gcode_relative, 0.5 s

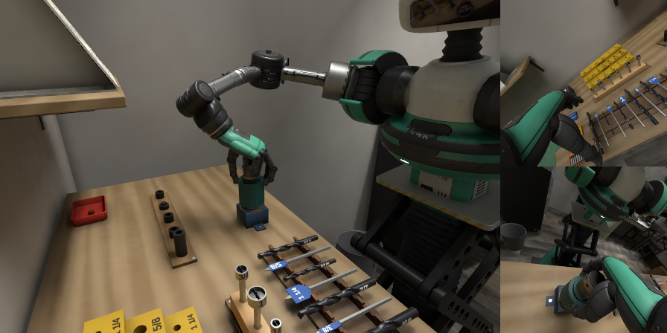R 439 -188 974, -7 -8 -99, -86 51 2, 53, tips 15 12 124, 23 80 125, 6 81 126, -10 43 55, -22 42 51. L 391 324 1103, 0 0 -100, -100 0 0, 96, tips 15 12 123, 21 -106 124, 4 -106 125, -13 -107 122, -28 -104 102. Base. Camera 711 364 1247, -41 -84 -37, -89 45 -2

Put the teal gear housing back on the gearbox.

T1 G91 G1 X-0.5 Y0.0 Z-0.2 A0.1 B-0.1 C-54.1 S38.2
